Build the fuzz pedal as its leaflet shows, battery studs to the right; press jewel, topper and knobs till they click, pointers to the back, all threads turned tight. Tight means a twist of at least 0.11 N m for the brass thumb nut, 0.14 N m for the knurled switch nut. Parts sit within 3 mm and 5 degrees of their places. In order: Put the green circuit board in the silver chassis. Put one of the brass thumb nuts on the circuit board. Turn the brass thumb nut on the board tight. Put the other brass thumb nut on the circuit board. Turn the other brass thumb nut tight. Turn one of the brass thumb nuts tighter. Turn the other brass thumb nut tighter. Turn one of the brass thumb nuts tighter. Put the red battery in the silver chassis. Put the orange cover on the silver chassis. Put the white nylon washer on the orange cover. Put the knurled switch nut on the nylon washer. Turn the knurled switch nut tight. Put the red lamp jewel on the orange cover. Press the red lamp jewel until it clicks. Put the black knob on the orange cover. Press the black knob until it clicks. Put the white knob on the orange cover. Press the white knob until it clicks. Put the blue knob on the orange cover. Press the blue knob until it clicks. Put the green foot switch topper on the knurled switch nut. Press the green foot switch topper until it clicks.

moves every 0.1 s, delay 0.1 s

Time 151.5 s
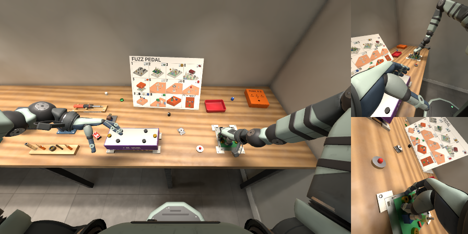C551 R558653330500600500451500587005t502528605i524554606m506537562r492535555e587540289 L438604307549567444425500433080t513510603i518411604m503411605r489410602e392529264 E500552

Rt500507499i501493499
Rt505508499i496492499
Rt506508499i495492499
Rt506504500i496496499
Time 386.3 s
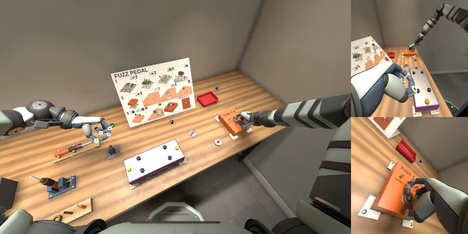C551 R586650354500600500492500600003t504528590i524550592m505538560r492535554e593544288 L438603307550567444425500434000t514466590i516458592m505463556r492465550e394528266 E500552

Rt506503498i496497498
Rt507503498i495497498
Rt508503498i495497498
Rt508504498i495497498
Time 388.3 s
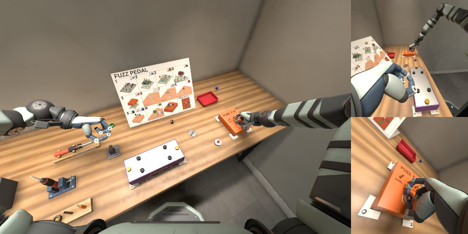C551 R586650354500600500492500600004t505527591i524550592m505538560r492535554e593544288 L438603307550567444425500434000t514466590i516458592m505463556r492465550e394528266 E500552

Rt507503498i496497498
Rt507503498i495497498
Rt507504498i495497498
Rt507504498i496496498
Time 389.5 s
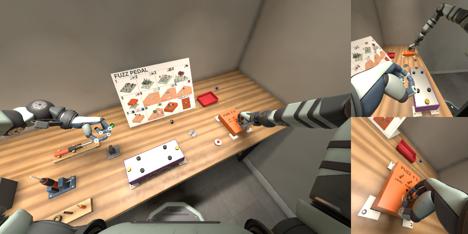C551 R586650354500600500492500600014t514522590i516558592m505538560r492535554e593545288 L438603307550567444425500434000t514466590i516458592m505463556r492465550e394528265 E500552

Rt489503500i510496500
Rt494504500i504495500
Rt501506500i499493499
Rt505507499i496492498
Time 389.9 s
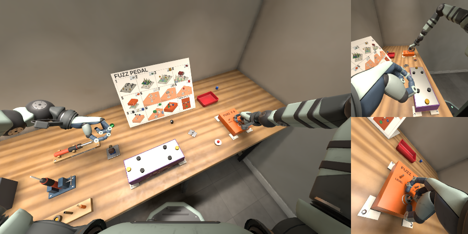C551 R586650354500600500492500600006t503526590i526552592m505538560r492535554e593545288 L438603307550567444425500434000t514466590i516458592m505463556r492465550e394528265 E500552

Rt506506499i496494498
Rt505504499
Ri496497498
Rt506503498i496497498
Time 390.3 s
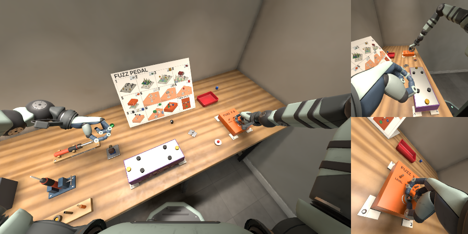C551 R586650354500600500492500600004t505527591i524550592m505538560r492535554e592545288 L438603307550567444425500434000t514466590i516458592m505463556r492465550e394528266 E500552

Rt507503498i495497498
Rt508503498i495497498
Rt508504498i495496498
Rt507504497i496495497
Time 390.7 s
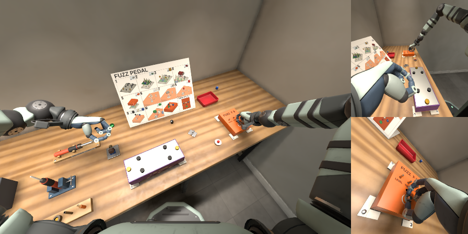C551 R586650354500600500492500600008t511525591i518553593m505538560r492535554e592544288 L438603307550567444425500434000t514466590i516458592m505463556r492465550e394528266 E500552

hold
Rt503499499i499500499
Rt502498500i499503500
Rt502497500i499505500
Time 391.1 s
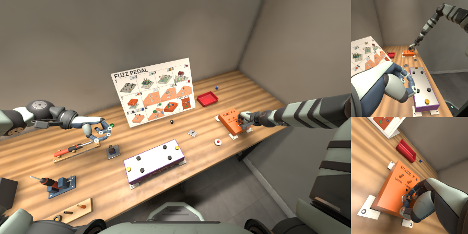C551 R586650354500600500492500600009t515524590i515554592m505538560r492535554e592545288 L438603307550567444425500434000t514466590i516458592m505463556r492465550e394528266 E500552

Rt500498500i501504500
Rt494499500i505501500
Rt489501500i510498500
Rt488502500i511496500
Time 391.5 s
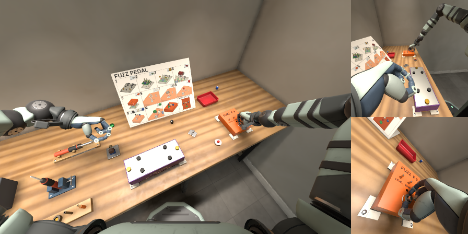C551 R586650354500600500492500600014t512522590i518558592m505538560r492535554e593545288 L438603307550567444425500434000t514466590i516458592m505463556r492465550e394528265 E500552

Rt492504500i507495500
Rt498505499i501494499
Rt503507499i497493498
Rt505507499i496493498
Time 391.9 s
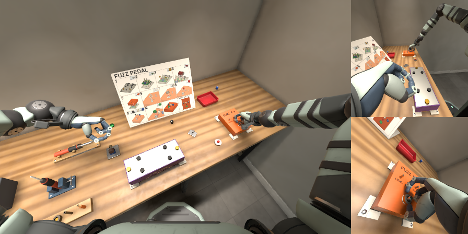C551 R586650354500600500492500600006t503526590i526552592m505538560r492535554e593545288 L438603307550567444425500434000t514466590i516458592m505463556r492465550e394528265 E500552

Rt505505500
Rt505504499i496496499
Rt506503498i496497498
Rt507503498i495497498
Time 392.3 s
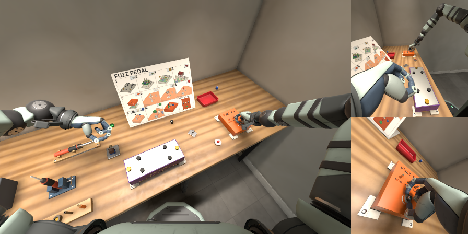C551 R586650354500600500492500600004t505527591i523551592m505538560r492535554e593544288 L438603307550567444425500434000t514466590i516458592m505463556r492465550e394528266 E500552

Rt507503498i495497498
Rt508504498i495497498
Rt507504497i495496497
Rt506504497
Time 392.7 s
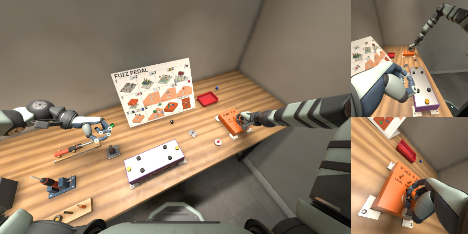C551 R586650354500600500492500600008t511525591i518554593m505538560r492535554e593544288 L438603307550567444425500434000t514466590i516458592m505463556r492465550e394529266 E500552

Rt505505498
Rt502499500i499501500
Rt502497500i500504500
Rt501497500
